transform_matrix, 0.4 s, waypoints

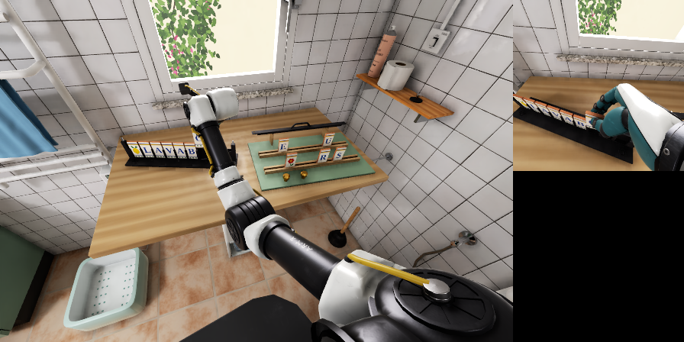R 713 -134 158, 24 46 -85, 88 -47 0, 2, tips 15 37 124, 24 53 125, 7 54 125, -11 42 56, -22 42 50. Base. Camera 91 -39 570, 62 -33 -72, -45 -89 2
matrix: 0.397 0.885 0.245 0.713 0.753 -0.466 0.464 -0.134 0.525 0.000 -0.851 0.158; gripper: 0.002; thumb: 0.015 0.037 0.124; index: 0.024 0.053 0.125; middle: 0.007 0.054 0.125; ring: -0.011 0.042 0.056; little: -0.022 0.042 0.050
base: 0.000 0.000 0.000

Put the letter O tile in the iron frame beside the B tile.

matrix: 0.396 0.884 0.250 0.716 0.752 -0.468 0.464 -0.138 0.527 0.004 -0.850 0.147; gripper: 0.000; thumb: 0.017 0.049 0.120; index: 0.022 0.047 0.123; middle: 0.006 0.048 0.122; ring: -0.011 0.043 0.056
